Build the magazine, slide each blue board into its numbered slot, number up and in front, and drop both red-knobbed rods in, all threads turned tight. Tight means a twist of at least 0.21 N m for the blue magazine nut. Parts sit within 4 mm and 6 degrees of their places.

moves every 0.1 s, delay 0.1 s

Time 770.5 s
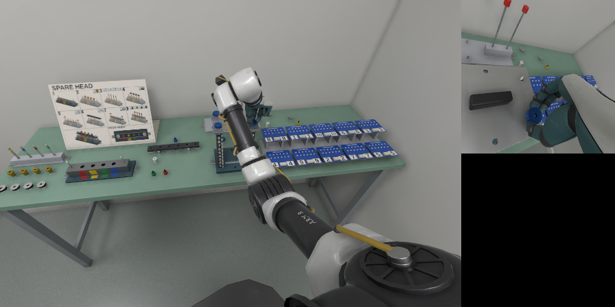C546 R524618406499600500570501572020t515528624i524564625m506564625r490541557l478541551e524604316 E472545

R499498498499551499500
R499498498500542498500
R499497498500530499500r500502499
R499497497500516500500
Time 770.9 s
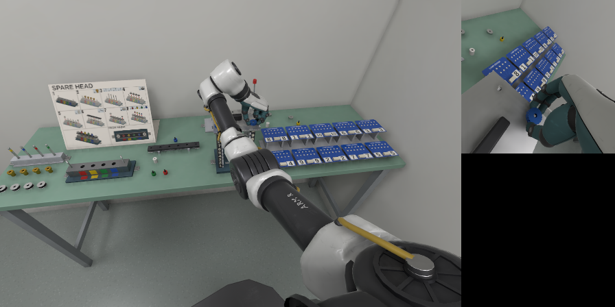C546 R524618406500600500598500521020t515528624i524563625m506563625r490542556l478542551e515589323 E472545

hold
hold
R499498498500496500500t502512497i498492498m500495498
R499498498500491500500t501505499i499497499m500498499
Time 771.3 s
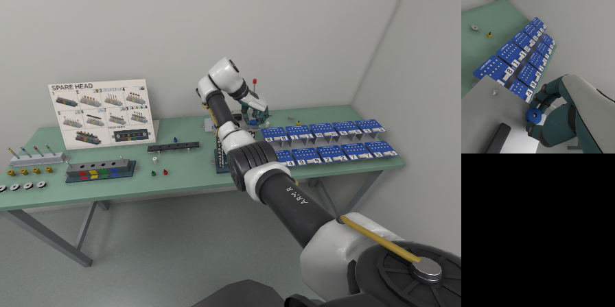C546 R524618406500600500598500517020t516528624i524564625m506563625r490543556l478542550e515588323 E472545

R499498498500482500500t500499500i500501500m500501500
R499498498500474500500t499497500i500502500m500503500
R500498499500462500500t499495500i500504500m500505500
R500498499500453500500t499494500i500505500m500506500r500498504l500499503
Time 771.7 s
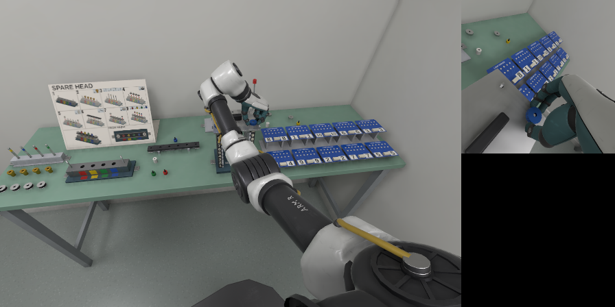C546 R524618406500600500587500549027t516525624i524567626m506567625r490543556l478542550e519598319 E472545

R500498499501448500500t499497500m500505500r500499504
R500498498501447500500m500502500r500498507l501498506
R501498498500446500500i499500500l500499503
R500498499500446500500r500500504
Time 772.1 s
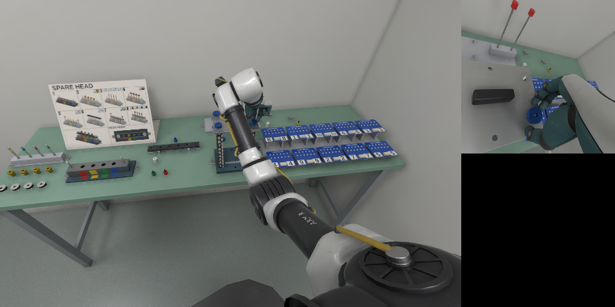C546 R524618406500600500533500595034t515522624i524571626m506571625r490541562l479540556e532609314 E472545

R499498499501446500500r500500502l501499503
R499498499501447500500r500500502
R500498498500448501500l501499503
R500497498499447501500r500499502
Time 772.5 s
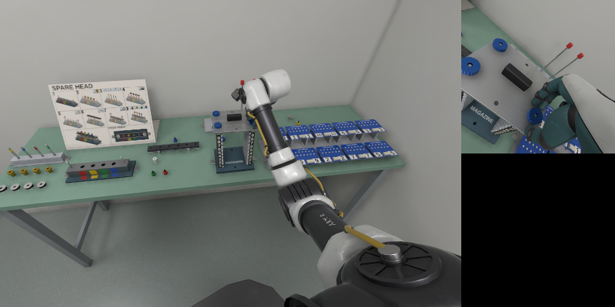C546 R524618406500600500461500592033t515522624i523571626m506571625r490541565l479539559e549608315 E472545

R500497499499446501500
R500497499500448501500
R500498499500451501500
R500498499500456500500
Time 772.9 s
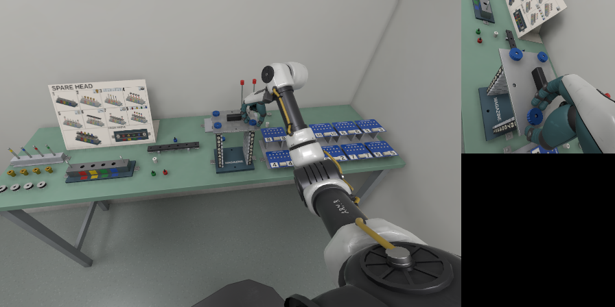C546 R524618406500600500410500544033t515522624i523571626m506571625r490540566l479539559e552596323 E472545

R499497499500461500500
R499497498500468500500
R500497498500474500500
R500498497501484500500
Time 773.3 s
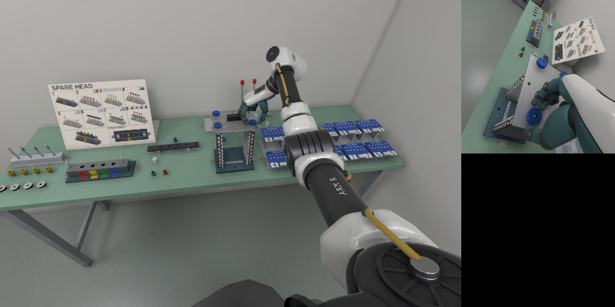C546 R524618406500600499400500499033t515522624i523571626m506571625r490540566l479539559e544579331 E472545

hold
hold
hold
hold
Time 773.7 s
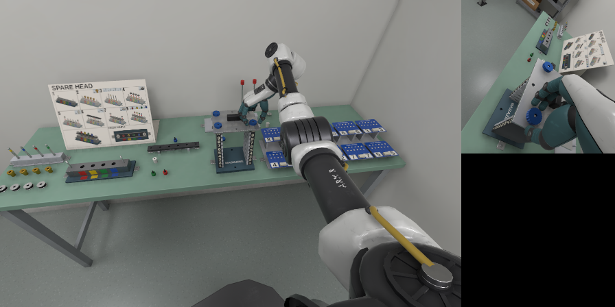C546 R524618406500600500400500493033t515522624i523571626m506571625r490540566l479539559e543576332 E472545

R499498497500501500500t500505500i500494500m500495500
hold
R499498497500501500500i500493499m500495500
R499498498500502500500t500504500i500493499m500495500
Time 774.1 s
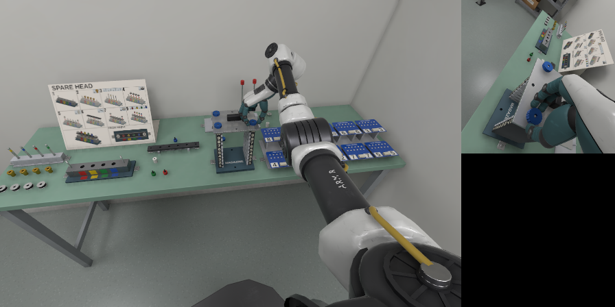C546 R524618406500600500400500494025t515526624i523565626m506566625r490540566l479539559e543577332 E472545

Rt500499500i500498500m500495500
R500498498500503500500m500495500
R501498498500511500500t500506499i499497499m500499499r500500499
R501498498500521499500t501512497i499495498m500498498r500500497l500501498
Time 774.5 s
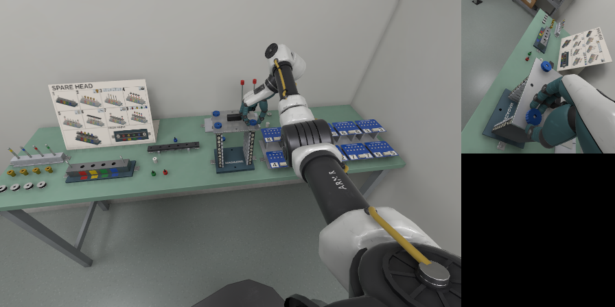C546 R524618406500600499400500501023t515525624i524564626m506563626r490540566l479539559e545580331 E472545

R501498497500531499500t501514497i499494498m500497498l501500497
R500498497500539500500t502511497r500500497
R499498497500544501500t502509498i499493498m500495498r500500497l501500497
R499498498500549500500t503510498i499492498m500494498r500500497
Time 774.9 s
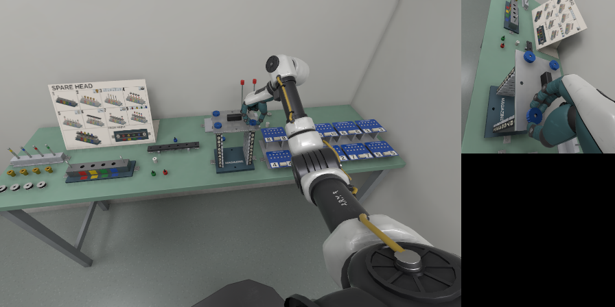C546 R524618406500600499413500549021t514528624i524564626m506565625r490540562l480539556e553597322 E472545

R499498498500552500500t503512497m500493497r500500497l500500498
R499498498500554500500i499491498m500492497r500500497l500500498
R499498498500555500500l500500498
R499498498500555499500i498491497r500501497l500501498
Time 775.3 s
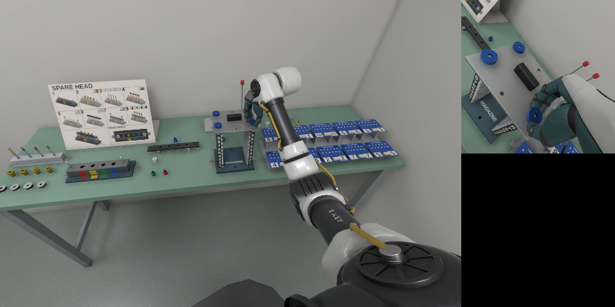C546 R524618406499600500467500594021t514528624i525564626m506564625r491540559l479539553e548608315 E472545

R499498498500556499500
R499498498500555499500
R499498498499555499500r499501499l500501499
R499498498499555499500
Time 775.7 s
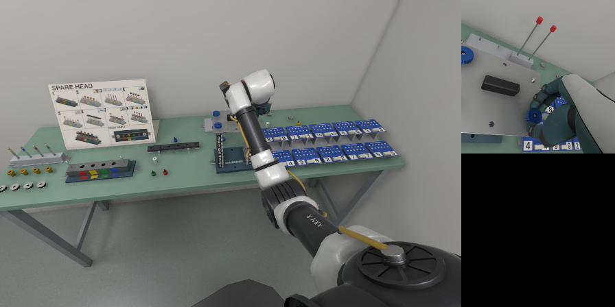C546 R524618406499600500540500592021t515528624i524564625m506564625r491541557l479540552e531608314 E472545

R499498498499555499500
R499498498499554499500t503513497m499494498r500502499l500501499
R499497497499550499500t503512497i499492498
R499497497500542499500t503511497i499493498m500495498
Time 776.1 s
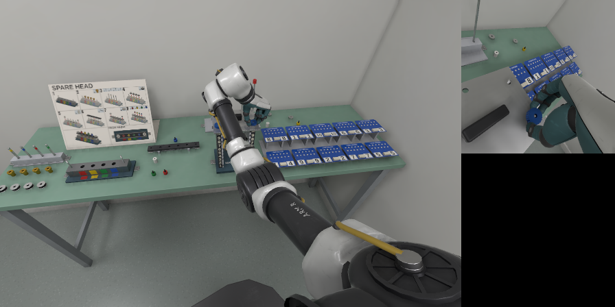C546 R524618406499600500591501541021t515528624i524564625m506563625r490542556l478542551e518595321 E472545

R499498498500531499500t502509498i499494498m500496498
R499497498500518500500
hold
hold
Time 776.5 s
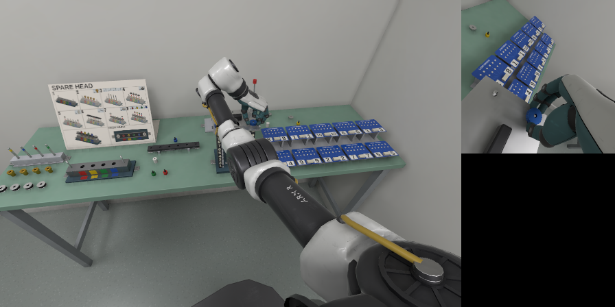C546 R524618406500600500599500513021t515528624i524564625m506564625r490543556l478542551e515586324 E472545

R499498498500499500500
R499498498500496500500t501505499i499497499m500498499
R499498498500491500500t500499500i500501500m500501500
R500498497500483500500t500497500i500502500m500502500
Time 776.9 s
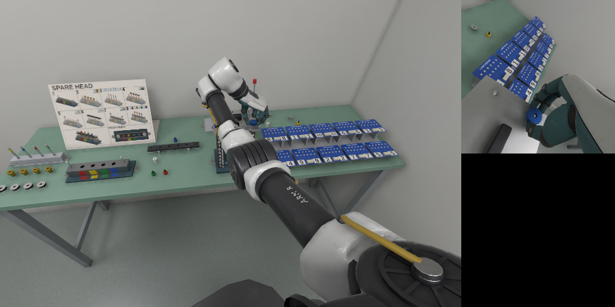C546 R524618406500600500598500519022t515527624i524565625m506565625r490543556l478542551e515588324 E472545

R500499498501474500500t500495500i500504500m500504500
R500499498501462500500i500504500m500504500
R500498498500453500500
R500498498500448500500i500502500m500502500r500500503l500499503
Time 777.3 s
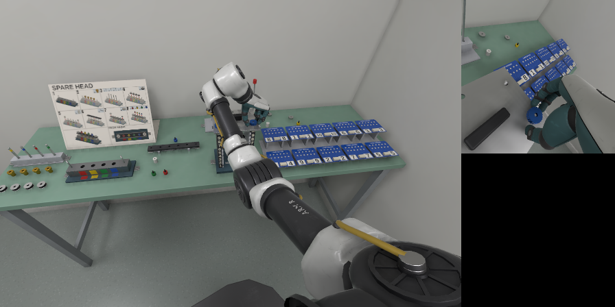C546 R524618406499600500578500562031t515523624i524569626m506569625r490543556l478542551e521601318 E472545

R500498499500447500500m500502500r500499504
R500498499501446500500r500498507l501498506
R500498499501447500500l500499503
R499498498500447500500r500501504
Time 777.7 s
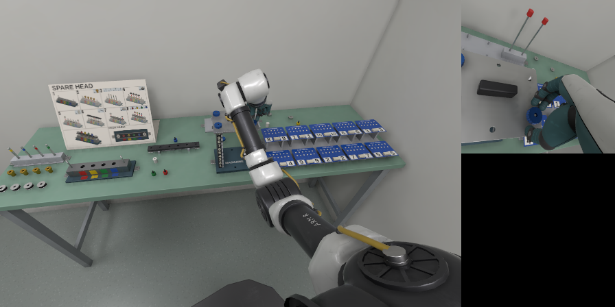C546 R524619406500600500517500599033t515523624i524570625m506571625r490541562l479540556e536610314 E472545

R499498499500446500500r500500502l500500502
R499497499500446501500r500500502
R500498499500448501500r500499502
R500497498500456501500l500500502
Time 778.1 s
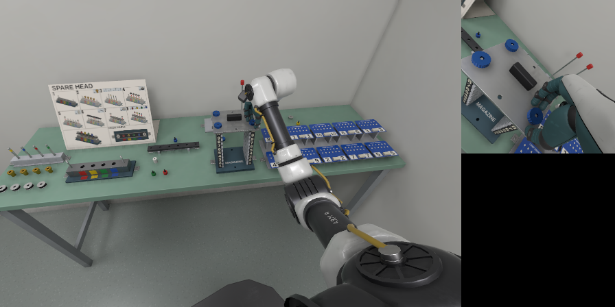C546 R523619406500600500446500584033t515522624i524570625m506571625r490541565l478540558e551606317 E472545

R500497498500466501500r500499501
R500497499500481501500
R500498499
Rl501499501
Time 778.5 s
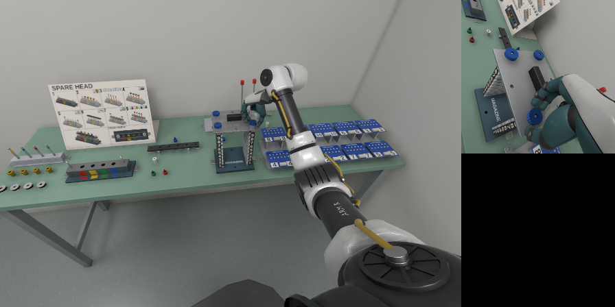C546 R524618406500600500422500563033t515522624i524570625m506571625r490540566l478540559e554601320 E472545

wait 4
R500498499
hold
R500498499
hold
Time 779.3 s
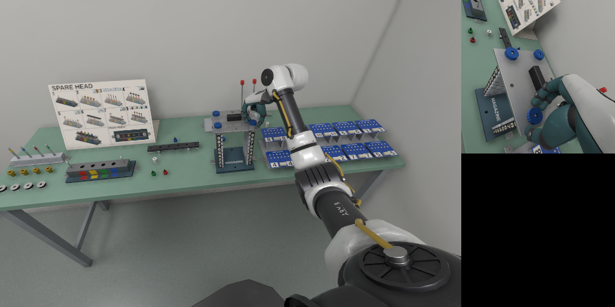C546 R524618406499600500423500563033t515522624i524570625m506571625r490540566l479539560e554600320 E472545

R499498499
hold
Rt500505500i500495500m500495500
hold
Ri500495500
R500499498500501500500t500504500i500494500m500495500
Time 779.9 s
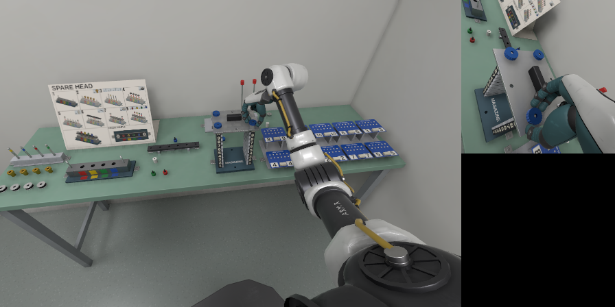C546 R524618406499600500423500563025t515526624i524566625m506567625r490540566l479539560e554600320 E472545

Rt500499500i500494500m500495500
R499499498500501499500i499499500m500498500
R499499498500501499500t501513496i498493497m500495497r500500499l500501499
R500499498500501500500t503529490i497487495m500489494r500500497l500500497
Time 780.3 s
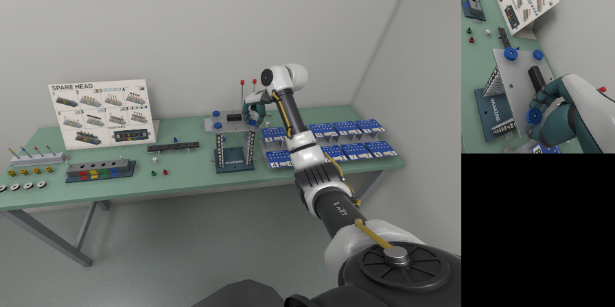C546 R524619406500600500423500564023t515525624i524564626m506564626r490540566l479539560e554601320 E472545

R501498498500504500500t505538484i497482493m500484492l501500497
R500497498501509500500r500500497l501500497
R500498498501516500500t504535485i497481493r500500497l501501497
R500498498500522500500r500500497
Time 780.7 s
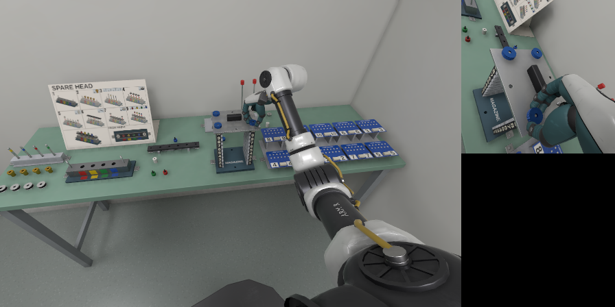C546 R524619406500600500429500571019t515529624i524563625m507564624r490540563l479539557e554603318 E472545

R500498499500526500500r500500497l500500498
R499498499500528500500t506535485m498483492r500500497l500500498
R500498499500528500500
R500498499500528499500t507535484r500501498l500501498
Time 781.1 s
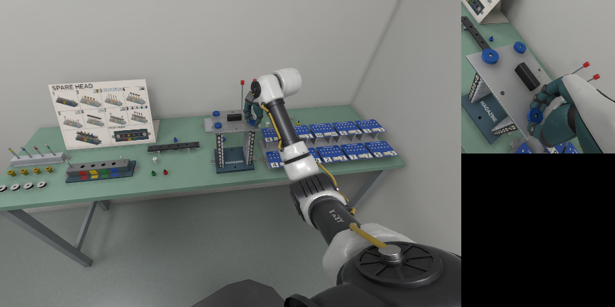C546 R524619406499600500458500591019t513529624i524563625m507564625r491540559l479540554e549608315 E472545

R500498499500528499500
R500498499500527499500
R500498498500525500500r499501499l500501499
R500498498500521500500
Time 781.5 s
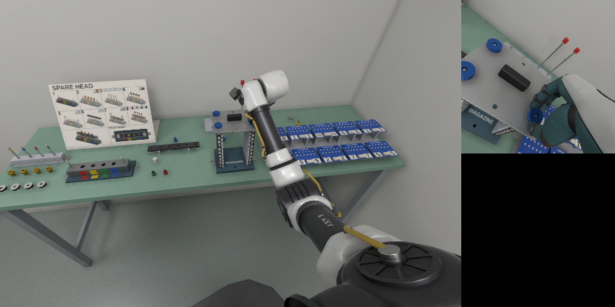C546 R524619406500600500494500600019t513529624i524563625m506564625r491541558l479541552e541610314 E472545

R500498499500514499500
R500498499500507499500t509534485r500501499
hold
hold
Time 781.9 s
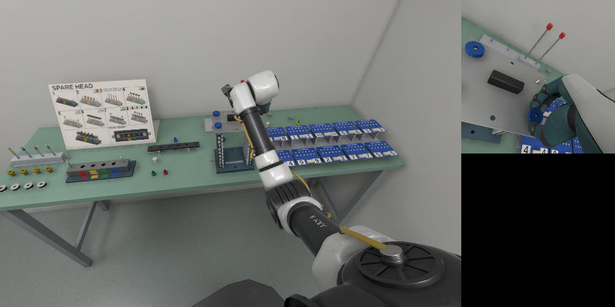C546 R524619406500600500511500599019t512530624i524563625m506564625r490542557l478541551e538610314 E472545

R500498499500503500500
R500498499500508500500r500501499
R500498498500513500500
R500498498500515500500
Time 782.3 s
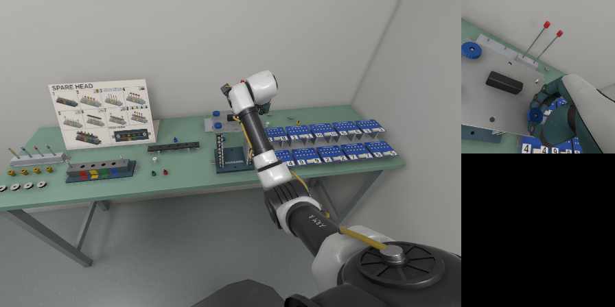C546 R524619406500600500518500598019t513529624i524563625m506564624r490542556l478541551e535610314 E472545

R500498499500514500500
R500498499500512499500
Rt510535484
hold
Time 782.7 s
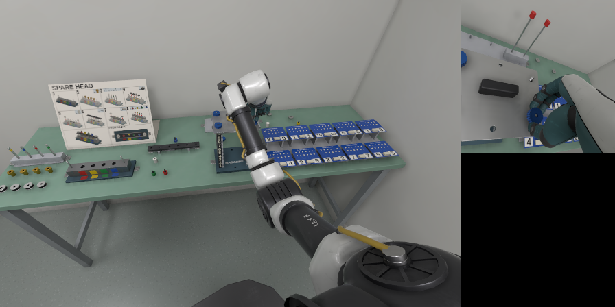C546 R524619406500600500535500594019t513530624i524563625m506564624r490543556l478541551e531609314 E472545

hold
R500498498500504500500
R500498498500509500500
R500498499500513500500
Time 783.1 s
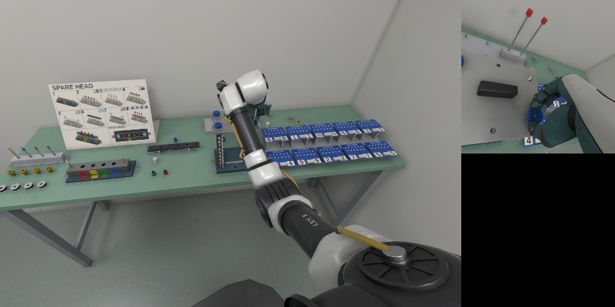C546 R524619406500600500538500592019t513530624i524563625m506564624r490543556l478541551e530608314 E472545

R500498499500515500500
R500498498500515500500t511535484
R500498498500512500500
hold
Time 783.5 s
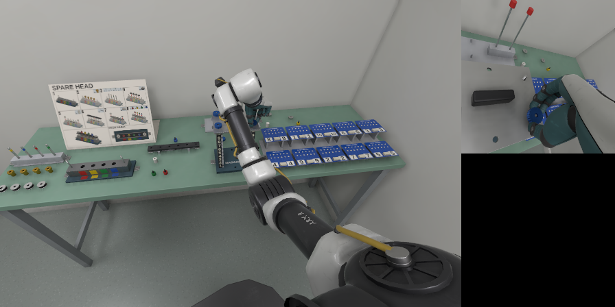C546 R524619406500600500555500584019t513530624i524563625m506564624r490543556l478541551e527606315 E472545

R500498498500503500500
hold
hold
R501498498500504500500
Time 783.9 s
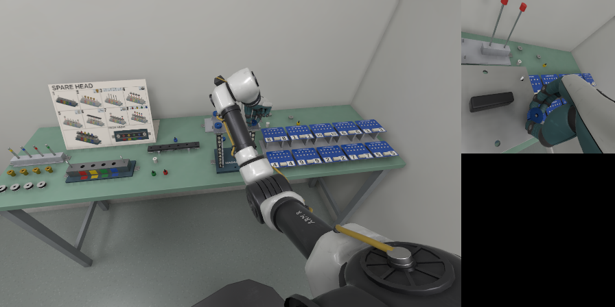C546 R524619406500600500558500582018t518530624i524562625m506564624r490543556l478541551e526606315 E472545

R501498498500508500500
R500498498500513499500
R500498498500516499500
R501498498500515500500t505534485
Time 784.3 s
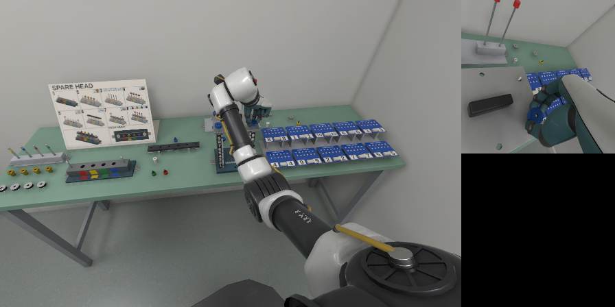C546 R524619406500600500567499574018t517530624i524562625m506564625r490543556l478541551e523604316 E472545

R501498498500512500500
R502498497499507500500
Rt496528487m499482492
Ri498487494m500485493
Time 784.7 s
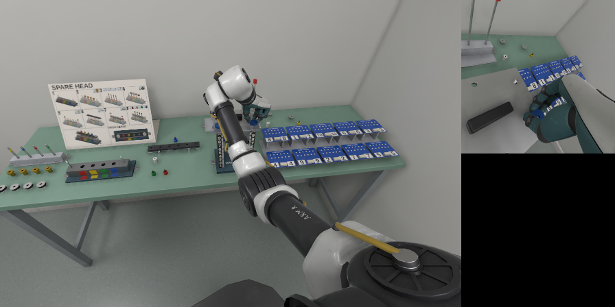C546 R524619406500600501576500565000t529552616i523557624m506561623r490543556l478541551e522602316 E472545

Rt491512495i498484494m500485494
Rt491512494
Rt492508496i498487495m499488495r500500501
Rt490491504i500499499m499499499r500500503l500500502
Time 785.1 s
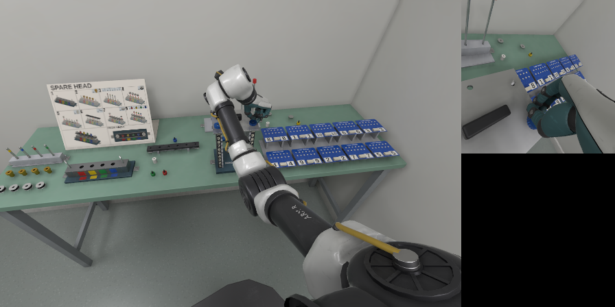C546 R524619406500600501577500564000t530553616i523557624m507559624r490543556l478541551e521602316 E472545

Rt487472508i501513501m500512501r500498508l501498507
Rt486465508i501517501m500517501r500499506l500499505
Rt484459508i501516501m500517501l500499503
R499502493t481459505m500508500r500500502l500500502
